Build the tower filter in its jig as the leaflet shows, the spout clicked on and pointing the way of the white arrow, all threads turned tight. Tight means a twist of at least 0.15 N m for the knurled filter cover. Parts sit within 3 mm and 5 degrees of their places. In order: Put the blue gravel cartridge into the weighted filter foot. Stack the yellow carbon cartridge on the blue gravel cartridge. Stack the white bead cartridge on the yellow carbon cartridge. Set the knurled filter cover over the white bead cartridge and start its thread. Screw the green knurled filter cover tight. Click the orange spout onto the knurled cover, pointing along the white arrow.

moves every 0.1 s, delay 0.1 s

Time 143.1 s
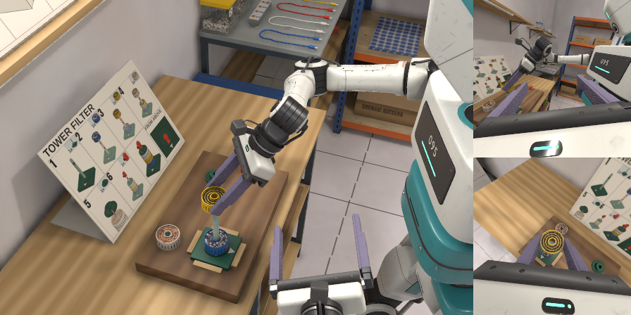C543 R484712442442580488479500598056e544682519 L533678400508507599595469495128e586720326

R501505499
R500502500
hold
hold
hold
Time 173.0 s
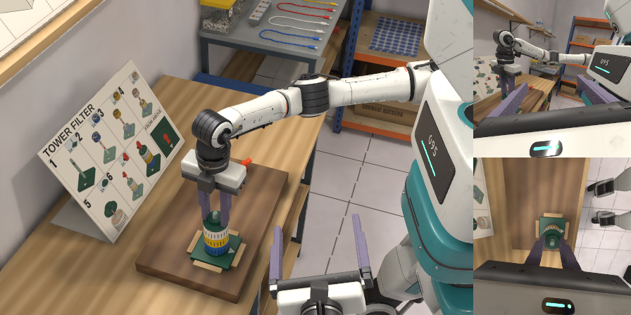C543 R486726442500600500594500465045e539676492 L533678400508507599595469495128e586720326

R500499500500446500500
R500499500500446500500
R499500500500446500500
R499500500500446500500
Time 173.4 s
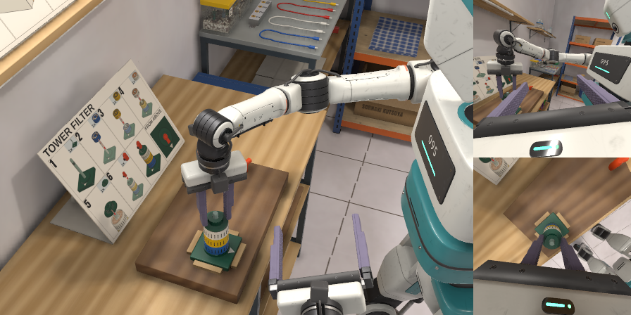C543 R486726442500600500585500553044e539673493 L533678400508507599595469495128e586720326

R500500500500446500500e500499501
R500500500500446500500
R500500500500447500500
R500500500500447500500
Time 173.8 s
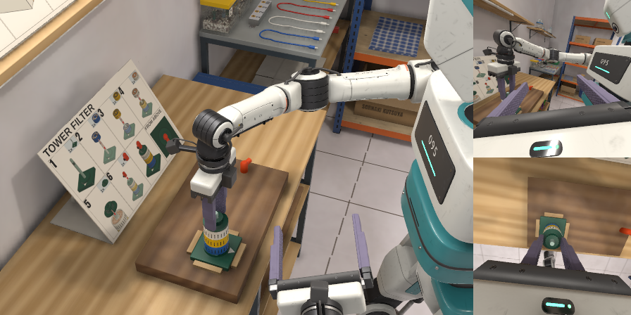C543 R486726442500600500518500598044e539672493 L533678400508507599595469495128e586720326

R500500500500446500500
R500500500500446500500
R500500500500446500500
R500500500500446500500
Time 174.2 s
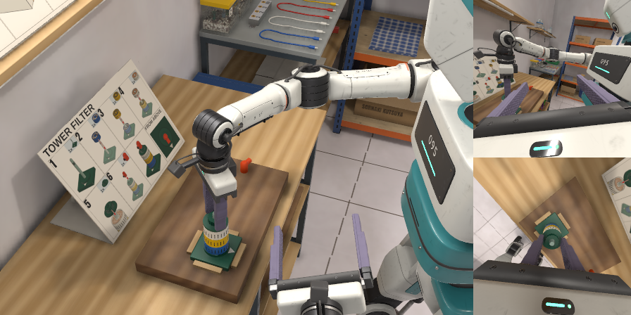C543 R486726442500600500440500580044e539670494 L533678400508507599595469495128e586720326

R500500500500446500500
R500500500500446500500
R500500500500446500500
R500500500500447500500
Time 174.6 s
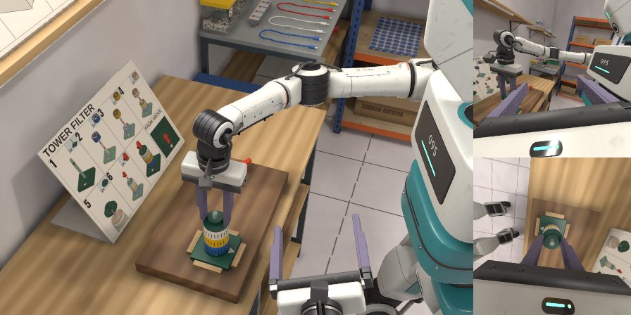C543 R486726442500600500401500510044e539669495 L533678400508507599595469495128e586720326

R500500500500447500500e500502500
R500500500500446500500
R500500500500446499500
R500499500501446500500
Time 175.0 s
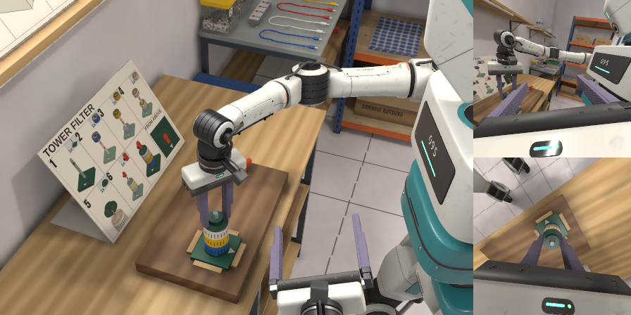C543 R486726442500600500425500434044e539669495 L533678400508507599595469495128e586720326

R500500500500446500500
R500500500500446500500
R500500500500446500500
R500500500500446500500
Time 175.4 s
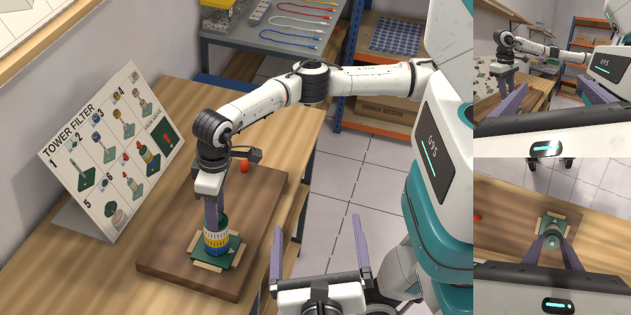C543 R486726442500600500498500400044e538668495 L533678400508507599595469495128e586720326

R500500500500450500500
R500500500500470500500
R500500500500490500500
hold
